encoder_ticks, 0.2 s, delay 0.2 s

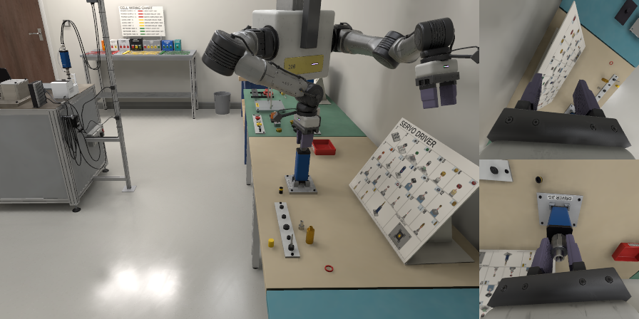R joints 98 48 -125 133 73 -66 -167, 353 -203 175, 0 0 -100, -96 27 0, 26. L joints 87 -13 -54 35 44 -90 32, 713 -75 388, 36 -3 -93, -13 -99 -2, 55. Torso joints 434. Base. Camera 1199 -976 633, -78 47 -42, 51 86 0
3159,2593,631,3564,2880,1302,149,26,3033,1894,1438,2445,2549,1021,2416,55,434,0,0,2048

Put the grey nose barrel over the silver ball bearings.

3130,2599,653,3559,2867,1289,419,0,3027,1896,1436,2450,2547,1024,2418,55,439,0,0,2048
